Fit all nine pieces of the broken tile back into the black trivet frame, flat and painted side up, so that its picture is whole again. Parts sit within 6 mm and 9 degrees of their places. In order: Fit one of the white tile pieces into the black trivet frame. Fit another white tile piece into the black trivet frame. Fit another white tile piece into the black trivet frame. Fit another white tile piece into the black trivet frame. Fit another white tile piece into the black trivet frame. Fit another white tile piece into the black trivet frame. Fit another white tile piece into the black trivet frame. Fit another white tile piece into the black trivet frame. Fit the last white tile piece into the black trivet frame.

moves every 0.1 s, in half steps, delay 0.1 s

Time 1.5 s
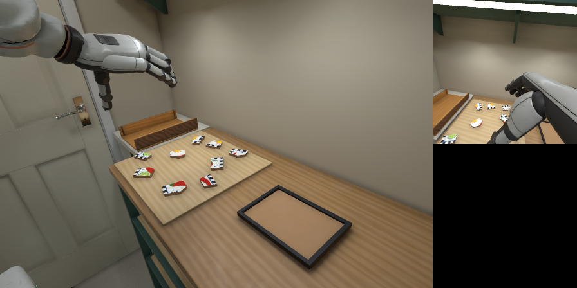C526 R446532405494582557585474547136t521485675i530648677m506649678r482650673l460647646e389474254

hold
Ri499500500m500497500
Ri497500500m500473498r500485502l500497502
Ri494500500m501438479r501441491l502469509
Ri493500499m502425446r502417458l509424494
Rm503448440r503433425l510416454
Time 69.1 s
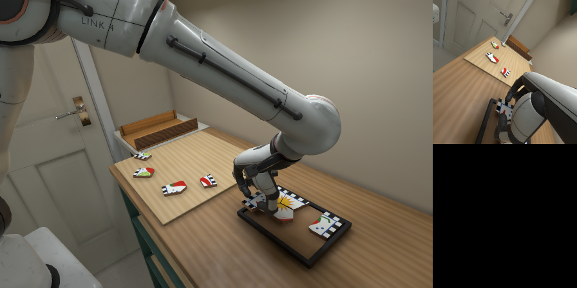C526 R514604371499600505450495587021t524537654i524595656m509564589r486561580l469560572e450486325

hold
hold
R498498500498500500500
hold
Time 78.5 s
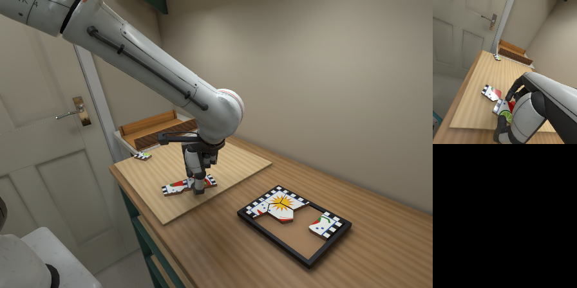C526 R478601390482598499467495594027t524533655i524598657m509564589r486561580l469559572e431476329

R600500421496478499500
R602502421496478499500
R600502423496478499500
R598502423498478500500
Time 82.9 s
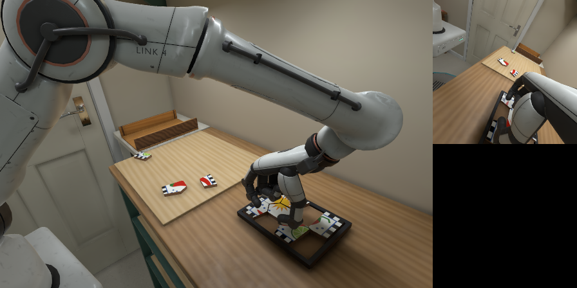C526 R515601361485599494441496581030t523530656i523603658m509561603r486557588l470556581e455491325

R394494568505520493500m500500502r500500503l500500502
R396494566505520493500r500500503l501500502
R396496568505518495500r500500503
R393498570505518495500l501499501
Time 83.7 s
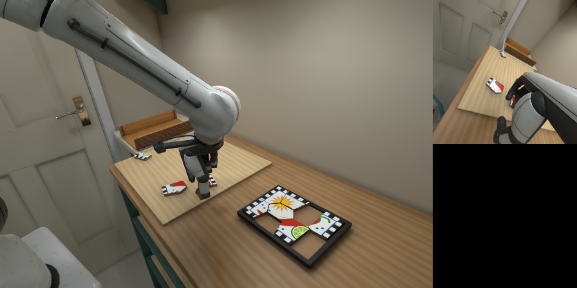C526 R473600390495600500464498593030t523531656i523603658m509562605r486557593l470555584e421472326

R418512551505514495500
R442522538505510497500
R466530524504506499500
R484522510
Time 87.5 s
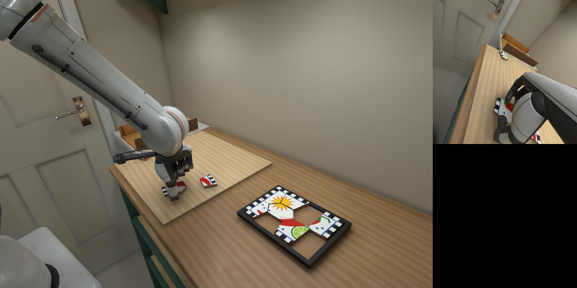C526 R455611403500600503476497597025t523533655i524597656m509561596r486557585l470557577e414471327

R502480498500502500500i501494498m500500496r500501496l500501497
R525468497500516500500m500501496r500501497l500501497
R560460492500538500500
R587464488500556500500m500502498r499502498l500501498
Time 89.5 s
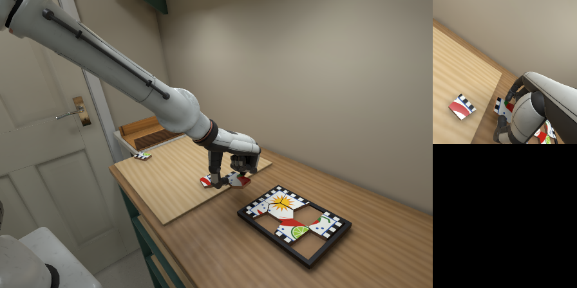C526 R504601393502600502583497555026t524533655i524597656m509564589r486561579l469559572e413470325

R519498493500516498500
R519496491500516498500
R524496487500522500500
R530496486498528500500
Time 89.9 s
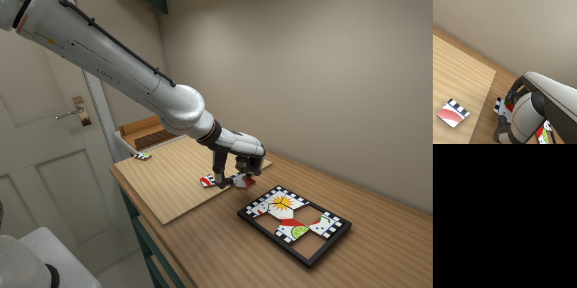C526 R508601391502600502590497543026t524533655i524597656m509564589r486561579l469559572e415471326

R537496483498534498500t499505498
R550494477500546498500
R563496468500562498500
R570498461498570500500
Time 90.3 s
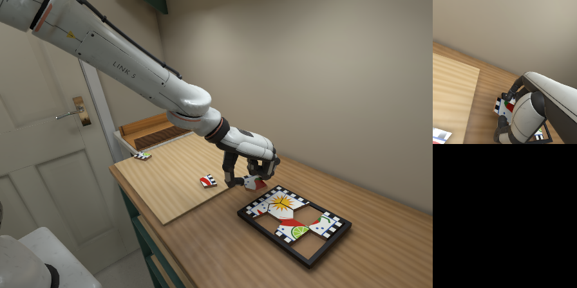C526 R519601386502600501600497510027t523533655i524597656m509564589r486561579l469559572e420472330

R566498461498570500500
R560498458498570498500
R557500455498570498500
R553502453498572500500
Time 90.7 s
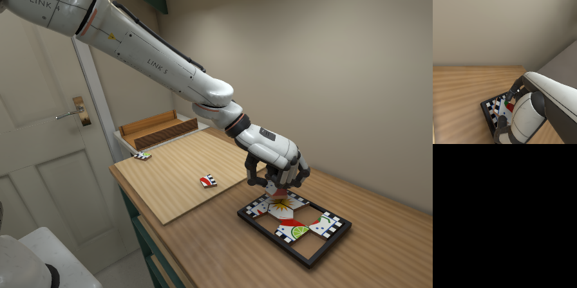C526 R533601378503600500591498459027t523533655i524597656m509564589r486561579l469559572e430478338

R551504453498572500500
R543506453498564500500
R534508458498556500500
R525514467498544500500
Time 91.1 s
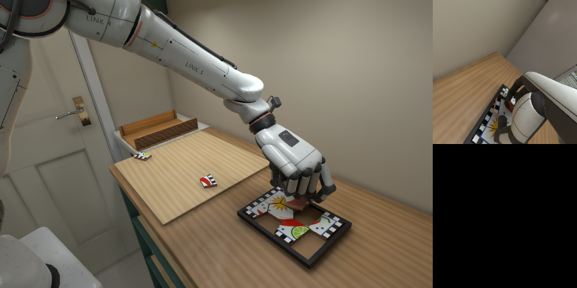C526 R542602369502600499566498425027t523533655i524597656m509564589r486561579l469559572e439484342

R518520474498532502500
R508516487498518502500
hold
R498498500
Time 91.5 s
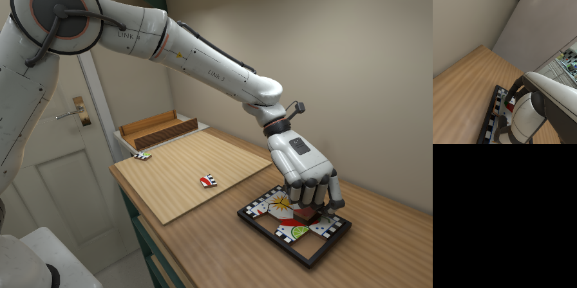C526 R546605365501600497549497413026t523533655i524597656m509564589r486561579l469559572e447491345

hold
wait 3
R496498499
hold
hold
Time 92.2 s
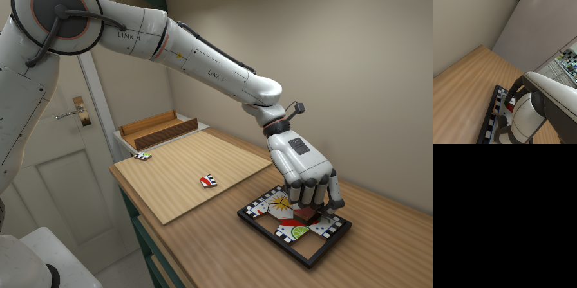C526 R545605365501600497549497413026t523533655i524597656m509564589r486561579l469559572e447491346

hold
R499498496
R499500492500502498500
R499502490
R499504494500502498500
R499506496
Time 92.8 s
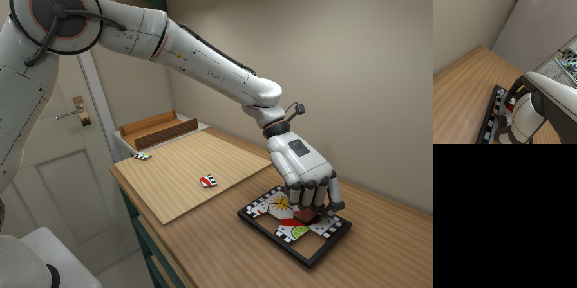C526 R545606364502600497548496412026t523533655i524597656m509564589r486561579l469559572e447491345

R498510498
R498508498
R498508498
R498506498
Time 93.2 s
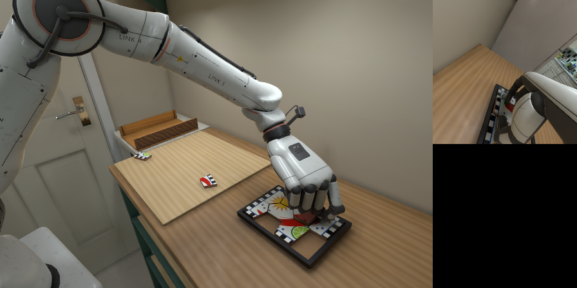C526 R546608363502600497548496412026t523533655i524597656m509564589r486561579l469559572e448492346

hold
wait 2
R498498500t501503500i501496499
Rt500501500i500499500
R498496500t500499500i500501500
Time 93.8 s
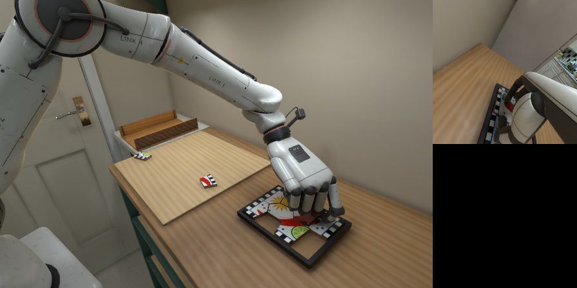C526 R546609363502600497548496412027t523533655i524597656m509564589r486561579l469559572e448492346

R498492500t500498500i500502500
R498482500i500503500m500500501r500500501l500500501
R491472505500496500500t500499500m500499507r500499502l500499502
R462464525500476500500t500501500m500499508r500497508l501497507
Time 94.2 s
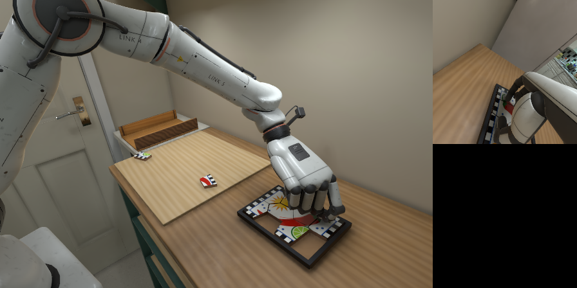C526 R545607363502600497548496412029t523531655i524599657m509564589r486561580l469559572e448491345

R429464549498456500500m500500508r500498505l501498504
R408474564498444500500m500499508r500498509l501498507
R399488573500438502500m500499507r500499507l501499506
R397496572502436502500m500499505r500499506l501499506
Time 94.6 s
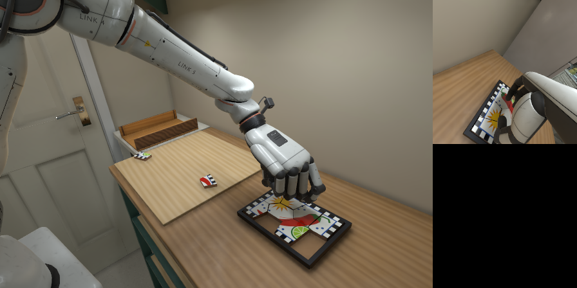C526 R530601374504600497574495433028t523532655i524600657m509563602r486558590l469556580e430479341

R395498574502434502500
R399498573502434502500
R399500573502434502500
R397502572502434502500
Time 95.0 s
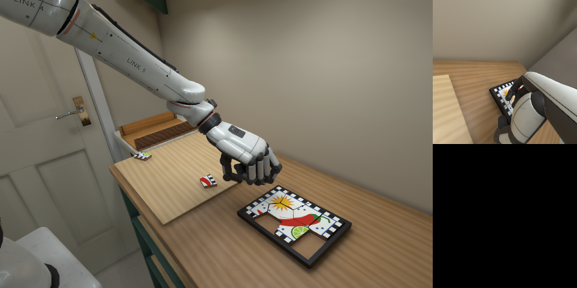C526 R511600388504600498595495470027t523532655i524600657m509562605r486557593l470555585e419474337

R399504571501436504500
R410508566501442504500
R424514556502450502500
R446526539502464502500
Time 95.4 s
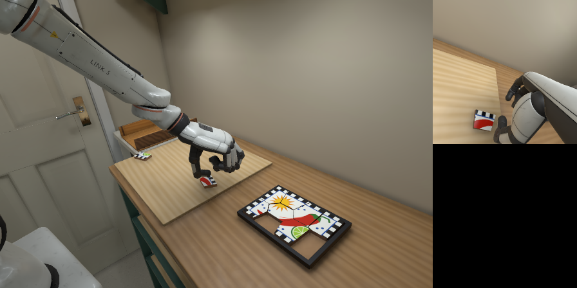C526 R490601404504600499599496517027t523532655i524600657m509562605r486557593l470555585e409470331

R466532524503478505500
R486524510
R496510501502498502500
hold
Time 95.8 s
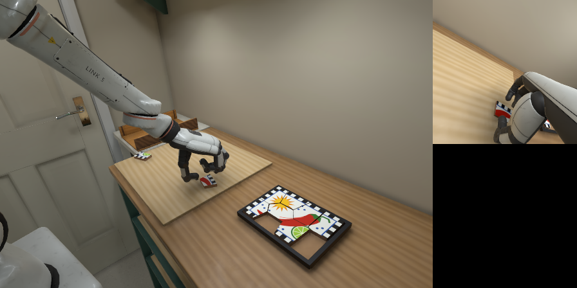C526 R482607410503600500594497535027t523532655i524600657m509562605r486557593l470555585e409471333

hold
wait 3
R502500498
hold
hold
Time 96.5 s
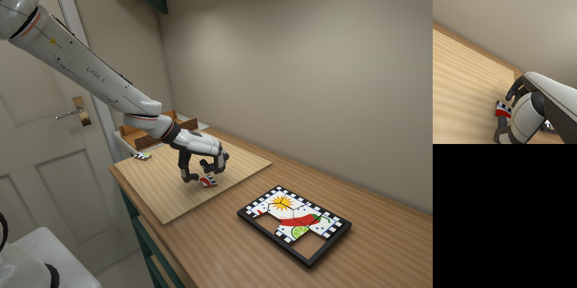C526 R482607410503600500594497535027t523532655i524600657m509562605r486557593l470555585e409471333

hold
R501502496502500498500
R501508494502498498500
R499514494
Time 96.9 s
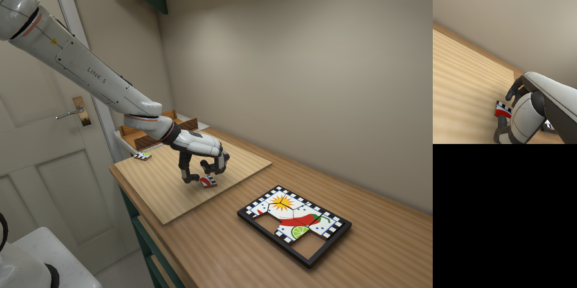C526 R482608410503600501594496535027t523532655i524600657m509562605r486557593l470555585e409471333

R500514498
R500510500
R500504500
hold
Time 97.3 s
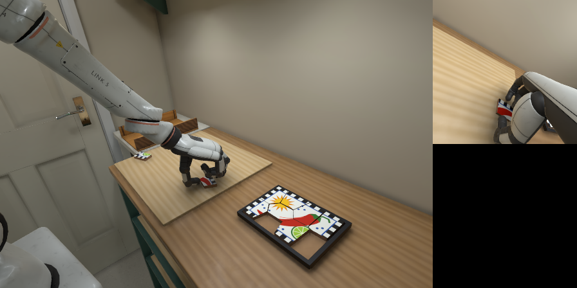C526 R482611409503600501593496535027t523532655i524600657m509562605r486557593l470555585e411471335

hold
Rt501505500i500497500
Rt501507500i500495500
Ri500495500
Rt501504500i501495500
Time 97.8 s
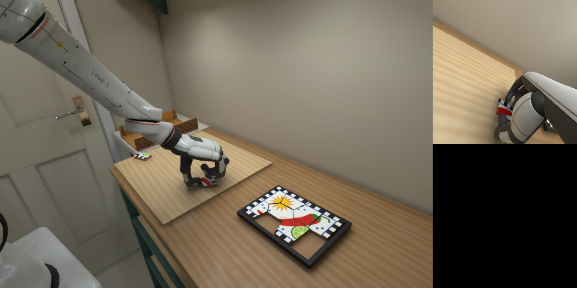C526 R482611409504600501593496535020t524538655i524596657m509562605r486557593l470555585e411471335

Ri501495500
Ri500495500
Rt500499499i500498499l500500499
Rt500501498i501497498m500500496r500501496l500501497
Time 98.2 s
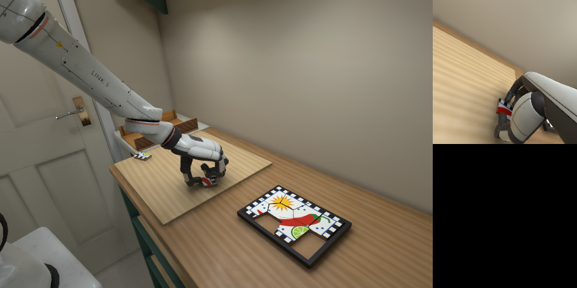C526 R482611410504600501593496535017t524539656i524593657m509562605r486557593l470555585e411471335

Rt500502498r500500496l501500496
Rt500505499i500495499m500500495r500500496l501501496
Rt500506499i500495499m500500496r500500496l501501496
Rm500500496r500500496
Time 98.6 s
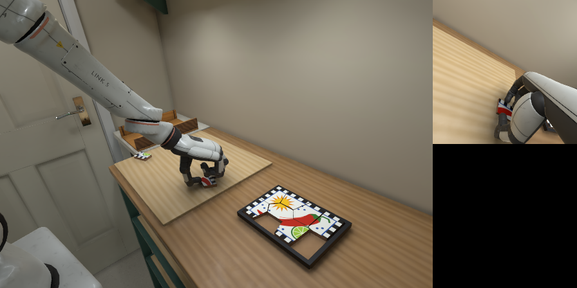C526 R482611410504600501593496535018t524538655i524592657m509562599r486557588l470557579e411471335

Rm500500496r500501496l500501497
R500498498t501505498m500500496r500501496l500501497
R501488496i501495498m500500496r499501496l500501497
R503474494500506500500m500500496r499501496l500501497
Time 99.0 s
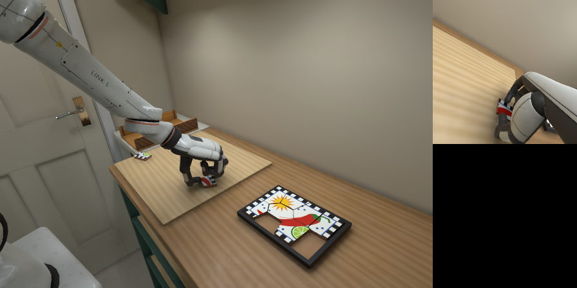C526 R482610409503600501593496535018t524538655i524592657m509562594r486558583l470558576e411471335

R513462482500528500500m500501496l500501497
R523460469502550500500r500502498l500501498
R528470459500562502500
R530482456500566502500
